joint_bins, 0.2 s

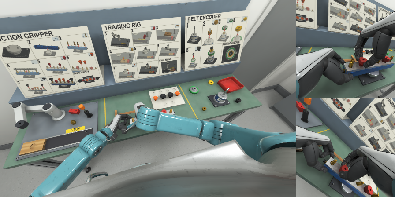R joints 27 18 -64 118 -4 -97 66, 367 -42 83, 0 0 -100, 100 -1 0, 18, tips 13 30 124, 23 61 125, 4 65 125. L joints 5 28 -45 107 17 -27 68, 367 4 45, 0 -79 -62, -100 -1 0, 17, tips 15 -25 124, 14 -69 125, 6 -45 63. Torso joints 419. Base. Head -14 54. Camera 106 -18 616, 56 -14 -81, -25 -97 0

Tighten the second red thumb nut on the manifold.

124 117 130 122 113 112 144 8 129 129 127 128 128 128 129 127 128 128 128 128 128 128 128 128 3 128 128 128 128 128 128 128 128 128 128 128 128 128 128 128
